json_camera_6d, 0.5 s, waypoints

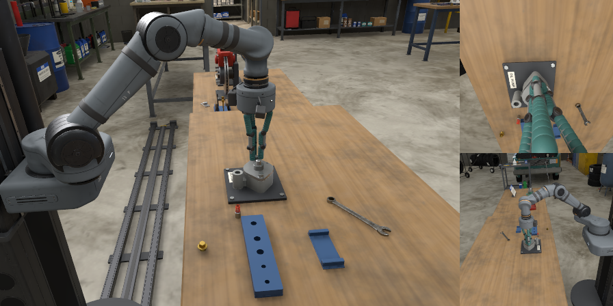R 72 3 977, 3 89 46, 69 -35 63, 13. Base. Camera 525, -3 -89 -46
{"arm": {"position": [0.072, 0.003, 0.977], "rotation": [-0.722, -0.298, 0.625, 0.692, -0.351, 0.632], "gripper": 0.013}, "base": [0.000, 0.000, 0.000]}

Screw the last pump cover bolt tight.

{"arm": {"position": [0.072, 0.003, 0.977], "rotation": [-0.081, -0.453, 0.888, 0.996, -0.064, 0.059], "gripper": 0.008}, "base": [0.000, 0.000, 0.000]}
